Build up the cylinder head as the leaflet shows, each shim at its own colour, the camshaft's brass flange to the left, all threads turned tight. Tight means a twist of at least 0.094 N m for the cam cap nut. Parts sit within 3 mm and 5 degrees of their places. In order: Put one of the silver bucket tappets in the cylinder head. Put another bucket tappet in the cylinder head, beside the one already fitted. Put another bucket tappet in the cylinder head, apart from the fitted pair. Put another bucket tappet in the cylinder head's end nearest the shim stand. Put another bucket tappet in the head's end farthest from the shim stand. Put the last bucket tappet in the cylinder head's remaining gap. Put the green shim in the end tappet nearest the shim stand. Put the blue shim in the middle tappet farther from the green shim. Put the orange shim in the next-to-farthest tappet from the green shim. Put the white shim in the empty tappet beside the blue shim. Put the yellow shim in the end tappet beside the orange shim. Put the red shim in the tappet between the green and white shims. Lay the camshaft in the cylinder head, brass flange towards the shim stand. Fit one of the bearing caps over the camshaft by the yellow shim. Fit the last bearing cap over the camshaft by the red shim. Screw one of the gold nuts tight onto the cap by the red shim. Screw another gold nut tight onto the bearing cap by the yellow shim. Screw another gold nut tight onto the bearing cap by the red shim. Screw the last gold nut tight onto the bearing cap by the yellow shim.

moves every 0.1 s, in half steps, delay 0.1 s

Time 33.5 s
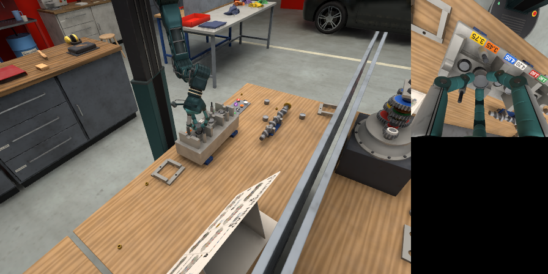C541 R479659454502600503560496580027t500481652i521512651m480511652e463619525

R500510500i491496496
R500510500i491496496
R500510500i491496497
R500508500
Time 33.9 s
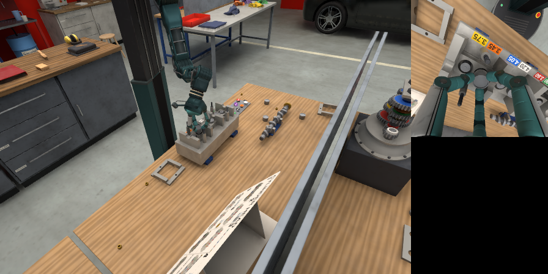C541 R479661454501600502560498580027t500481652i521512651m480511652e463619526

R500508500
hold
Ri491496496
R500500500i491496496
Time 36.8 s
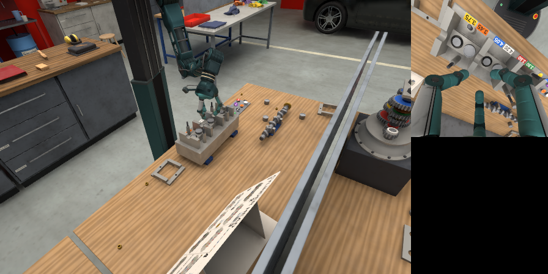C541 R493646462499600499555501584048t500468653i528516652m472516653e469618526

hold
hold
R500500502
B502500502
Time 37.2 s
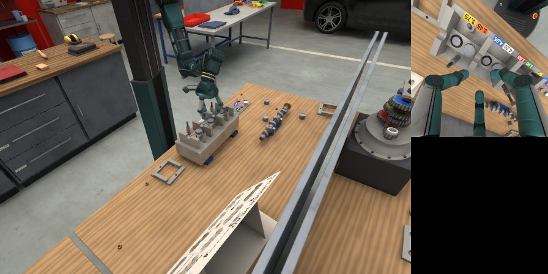C541 R492646462500600500555500584048t500468653i528516652m472516653e469618526

B512500511
B527501526
R508502499500498500500 B541501540
B551502549
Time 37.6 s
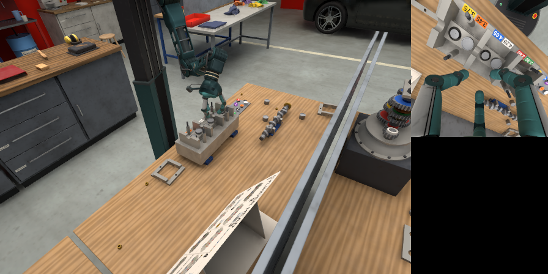C541 R507646464501600500548500588048t500468653i528516652m472516653e481618526

B556503554
R508502502 B555503554
B549502546
B538501535
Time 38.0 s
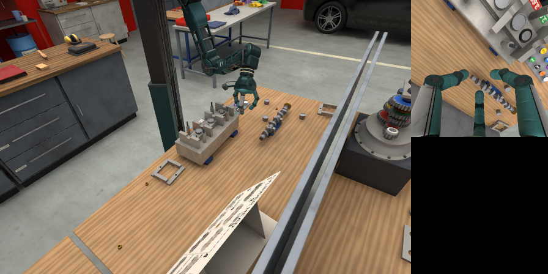C541 R544647471500600500535500594048t500468653i528516652m472516653e509618529

R488496501 B524501523
B509500510
R490498497
hold
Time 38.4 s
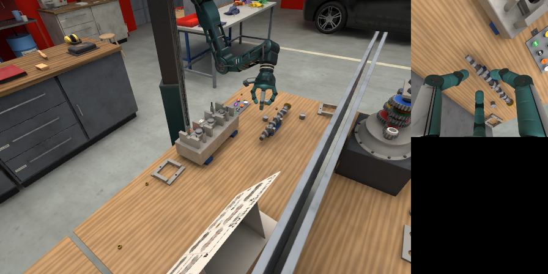C541 R557647475500600500529500596048t500468653i528516652m472516653e516618531

hold
R502500500
hold
hold
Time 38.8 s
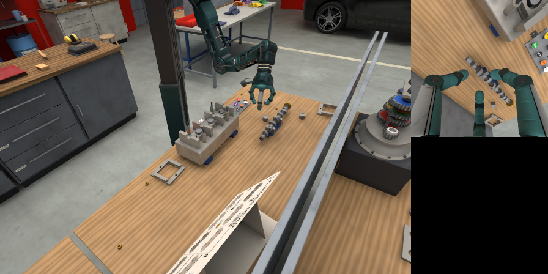C541 R555647475500600500530500596048t500468653i528516652m472516653e516618531

hold
hold
R504512515500498500500
R514528530500496500500
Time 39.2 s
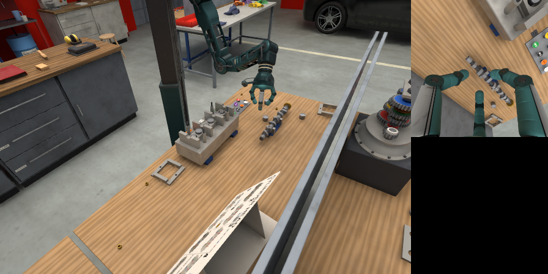C541 R555647475500600500530500596048t500468653i528516652m472516653e516618531

R524542546500494500500
R531552559500492500500
R533560569500492500500
R533566573500492500500
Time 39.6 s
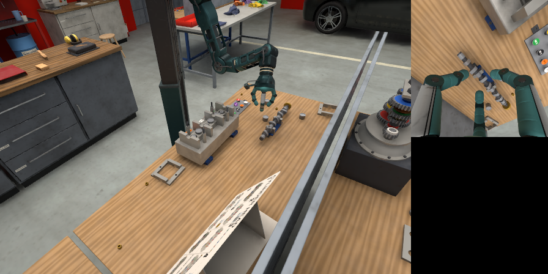C541 R561657486500600500525500597048t500468653i528516652m472516653e513621539

R535568573500490500500
R537568571500490498500
R535570571502490498500
R533570569502490500500
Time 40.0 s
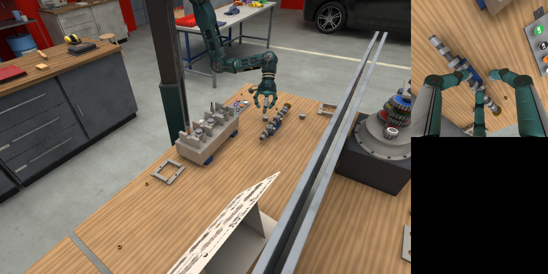C541 R569674504500600500517500599048t500468653i528516652m472516653e511622545

R527570558500492500500
R522564545500494498500
R513552526502496498500
R505538509
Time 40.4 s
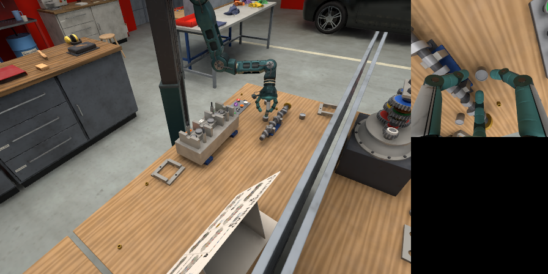C541 R574686513500600500512500599048t500468653i528516652m472516653e513622547

R500520500
R500506500
hold
hold
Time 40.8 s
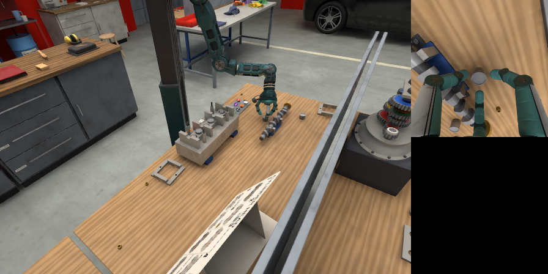C541 R574690514500600500512500599048t500468653i528516652m472516653e513622547

R500508500t500503500i498499500m503498500
R500516498t500505500i496498500m505497500
R500514498t500505500m505497500
R500510500t500505500i496498500m505497500
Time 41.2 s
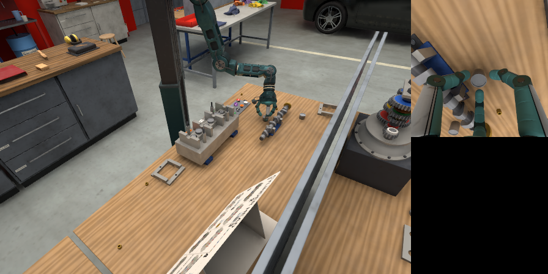C541 R574693514500600500512500599039t500473653i525514652m476514653e514622547

Rt500505500i496498500m505497500
Rt500505500i496498500m505497500
Rt500505500i496498500m505497500
R500500500t500500499i496498500m501500499
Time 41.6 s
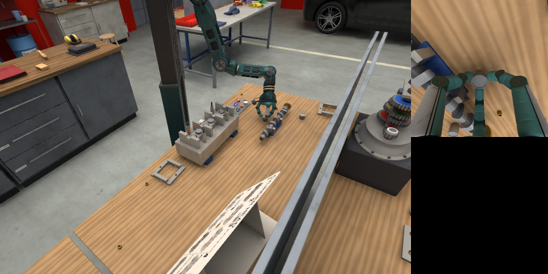C541 R574693514500600500512500599030t500477653i521512652m480511653e514622547

Rt500499499i499499500m500500499
Rt500506498i495497498m507496497
Rt500511497i491495496m512493495
Rt500510497i491495496m512493495
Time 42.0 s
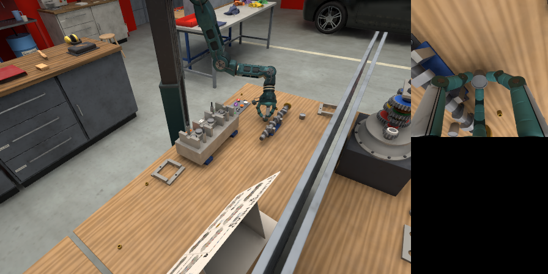C541 R574693514500600500512500599027t500479652i520511652m481511652e514622547

hold
R500496500
R500480500
R496460499500504500500
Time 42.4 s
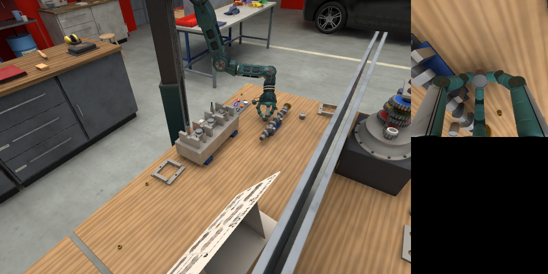C541 R574690514500600500512500599027t500479652i520511652m481511652e513622547

R486438496500508500500
R475422493500512498500i490494495
R455418488502516498500t500510496i489493494m512492494
R440418482502516500500t500511496i487493494m514492494
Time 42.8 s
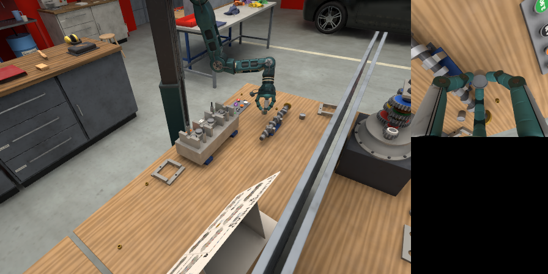C541 R569676512501600501521499598027t500479652i519511652m481511652e508623547

R428426478502516500500t500511495m515491493
R420432477502518500500
R414440476502518500500
R413444474502516500500m514491493
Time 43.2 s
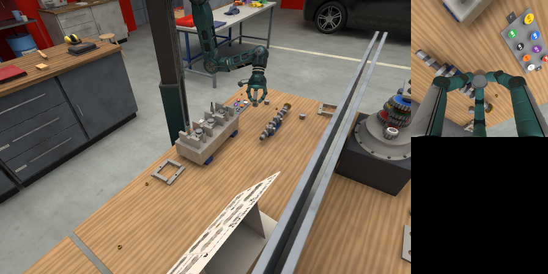C541 R552661507503600502533497594027t500479652i519511652m482511653e500625549

R411450474502514500500
R407454473502512500500
R405458471502510500500
R405464471502510502500
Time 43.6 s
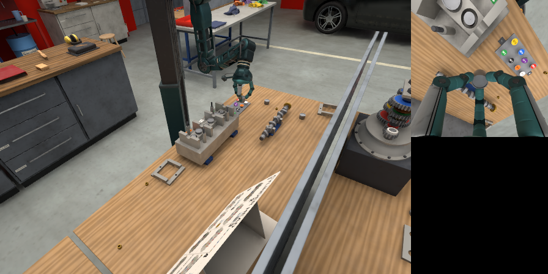C541 R529649501504600504542495590027t500479652i519511652m482511653e492625551

R403478473502518502500
R405496473504526503500
R424526478502524502500
R450550483502518500500
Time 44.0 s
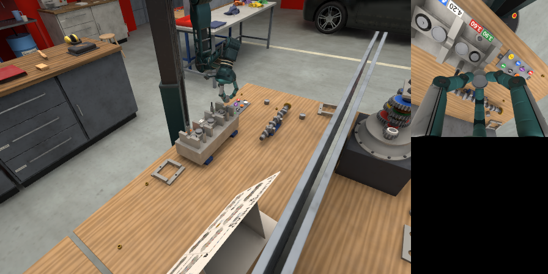C541 R513650496504600505555493583027t500479652i519511652m482511653e489625555

R475554493502510502500
R492542497500506502500
R500524498
Rt500508497i491495496m510494496
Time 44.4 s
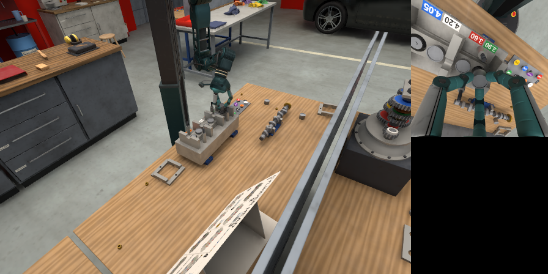C541 R509659495504600506560493580027t500479652i519511652m481511653e487625559

hold
Rm510493495
Rm511493495
R498502498500500498500
R499506496501500496500
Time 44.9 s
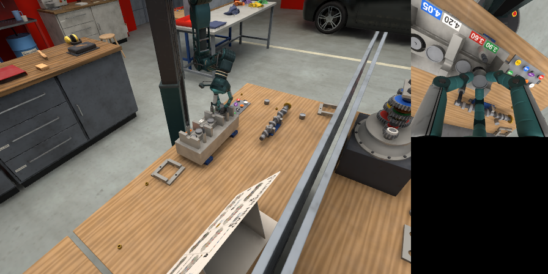C541 R509659495504600506560493580027t500479652i519511652m481511653e487625559

R498508498
R500510500
R500510500
R500508500
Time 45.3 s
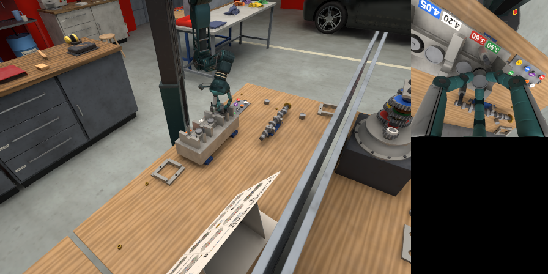C541 R509661495506600506559492580027t500479652i519511652m481511653e487625560

R500508500
R500508500
hold
hold
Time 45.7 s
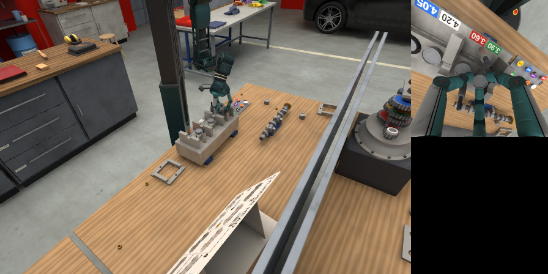C541 R509663495506600506560492580027t500479652i519511652m481511653e486625560

hold
hold
Rt500504499i495497498m506496498
Rt500501500i499500500m501500500
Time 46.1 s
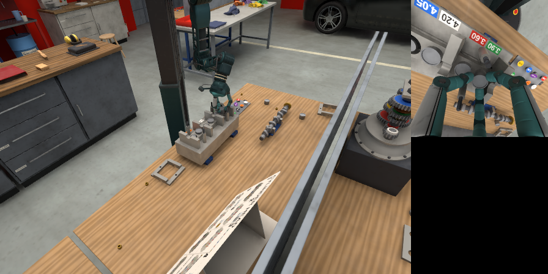C541 R509662495506600506560492580027t500479652i519511652m481511653e486625560

Rt500499500i501500500m499500500
Rt500498500i501501500m499501500
Rt500498499i502501499m499501499
Rt500497500i502501500m498501500
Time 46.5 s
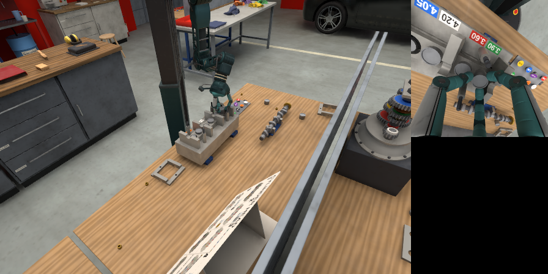C541 R509662495506600506560492580031t500477652i521512652m479512653e486625560

Rt500492500i507504500m493504499
Rt500492500
hold
Rm497502500
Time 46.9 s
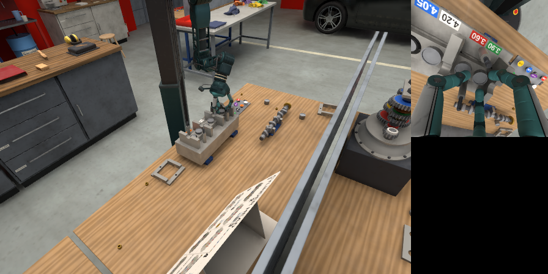C541 R509662495506600506559492580044t500469652i526515652m474515652e486625560

Ri503502501
R500498500i503502501m498501500
R500494500m498501500
R500486500i503502501
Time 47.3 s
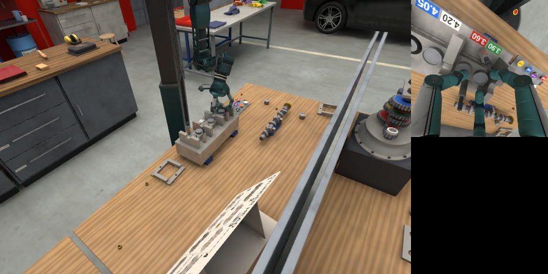C541 R509661495506600506559492580049t500468652i528516653m472516652e487625560

R502476502
R507464505500498500500i499500500
R522460517500496500500m501500500
R546468536500492502500
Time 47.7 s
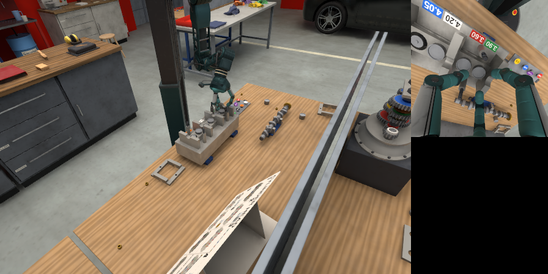C541 R511655496506600506558492581049t500468652i529517653m471517652e487625558

R564480551498484502500
R569494558498474500500
R567504557498466498500
R563508555498462498500
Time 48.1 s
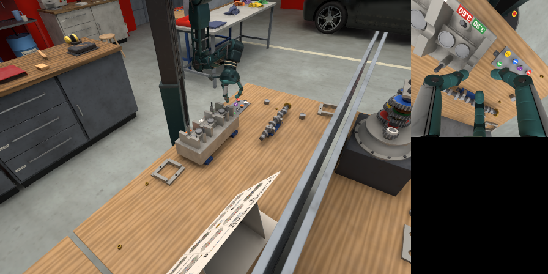C541 R527653509504600504540495592048t500468652i529516653m472516652e485625557

R562510553498462498500
R566514553498462498500
R571518558498462500500
R578520563498464500500
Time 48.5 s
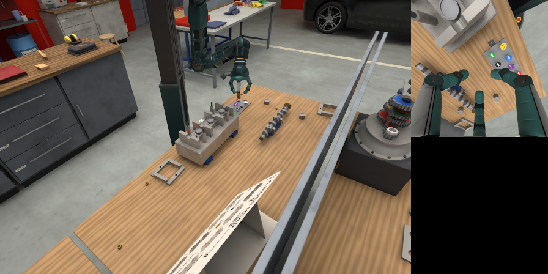C541 R541656521503600503513497599048t500468652i528516653m472516652e484625555

R584524568500470500500
R586526570500474500500
R584528570500480500500
R584530568500490498500
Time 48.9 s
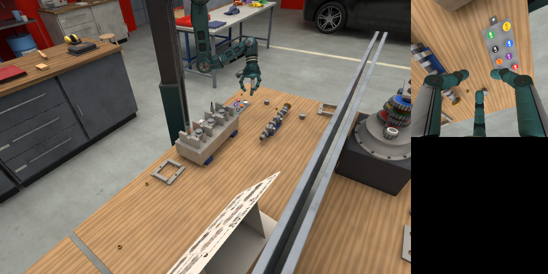C541 R559662536501600502496498600048t500468652i528516653m472516652e494625553

R582536567500500500500
R580540565500508500500
R577544561500518500500
R565548555500528500500
